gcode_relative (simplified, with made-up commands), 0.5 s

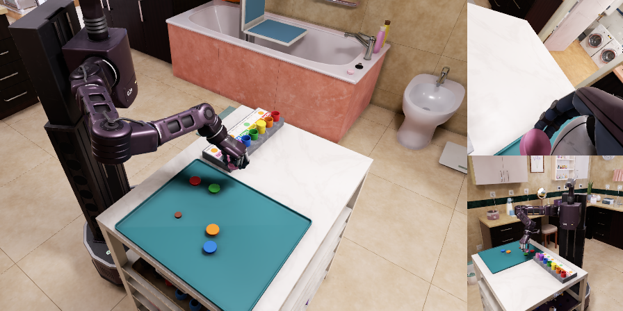R 503 -232 94, 1 0 -100, 99 -11 1, 31, tips 13 12 105, 20 56 105, 6 56 105, -8 34 53, -17 33 48. Base. Camera 559 -996 823, -6 74 -67, 100 9 1

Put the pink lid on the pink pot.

G91 G1 X-24.4 Y74.8 Z-8.1 A-0.3 B0.0 C7.4 S16.2
M100 (thumb) 0.5 4.0 -0.7
M100 (index) -1.1 -3.6 -1.1
M100 (middle) -0.4 -3.0 -0.8
M100 (ring) 0.1 -0.2 -2.5
M100 (little) -0.5 0.1 -2.7
